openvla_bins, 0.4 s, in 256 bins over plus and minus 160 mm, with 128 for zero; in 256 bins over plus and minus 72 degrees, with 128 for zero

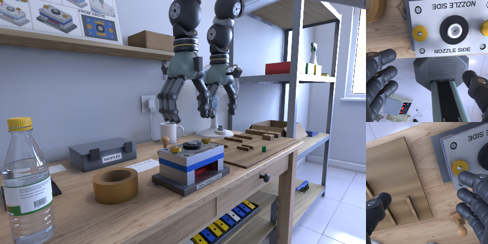R 118 -34 679, 3 99 15, -86 10 -51, 84, tips 0 -56 145, 23 46 147, 0 46 147, -23 46 147. L 11 -21 528, 3 99 15, 80 -11 58, 84, tips 0 56 146, 23 -46 147, 0 -46 147, -23 -46 147. Base. Camera 1017, -2 -99 -15

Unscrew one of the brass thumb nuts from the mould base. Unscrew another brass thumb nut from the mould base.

111 140 113 128 128 128 107 128 137 128 128 117 128 128 117 128 128 117 128 114 140 140 129 134 130 107 128 119 128 128 139 128 128 139 128 128 139 128 128 128 128
